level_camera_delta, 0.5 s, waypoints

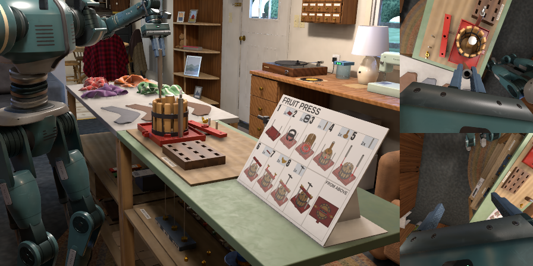R -346 -1 1143, 0 100 0, 44 0 90, 110. L -161 187 1813, 19 94 -28, -83 0 -55, 18. Base. Camera 519, 0 28 96, 100 -1 0

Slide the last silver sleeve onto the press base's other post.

R500500500 L500596500500500500482 B500500500
